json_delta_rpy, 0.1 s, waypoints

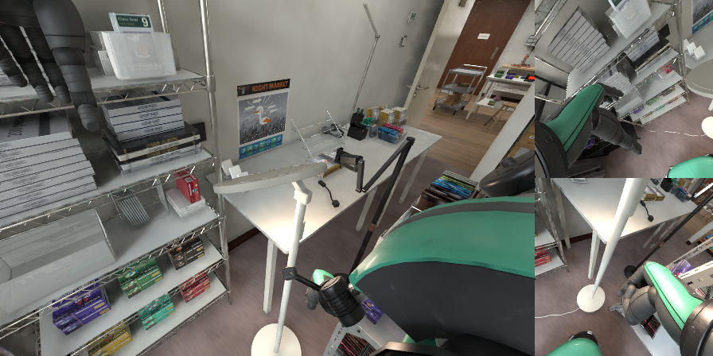R 247 -367 774, 14 16 -98, 46 -88 -8, 0, tips 21 44 80, 18 48 125, 6 44 74, -10 40 66, -22 39 60. L 425 -72 1291, 0 0 -100, -100 0 0, 96, tips 15 12 123, 21 -106 124, 4 -106 125, -13 -107 122, -28 -104 102. Camera 98 -59 1375, 61 -56 -57, -65 -75 5

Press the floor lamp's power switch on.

{"right": {"position": {"x": 0.3, "y": -0.1, "z": 0.1}, "thumb": {"thumb_x": -1.0, "thumb_y": -4.0, "thumb_z": 18.5}, "index": {"index_x": -1.1, "index_y": 17.9, "index_z": 3.0}, "middle": {"middle_x": -0.5, "middle_y": 0.5, "middle_z": 12.0}, "ring": {"ring_x": 0.0, "ring_y": -1.0, "ring_z": 7.0}, "little": {"little_x": 0.5, "little_y": -1.0, "little_z": 2.5}}, "left": {"position": {"x": 0.1, "y": 0.0, "z": -0.3}}}
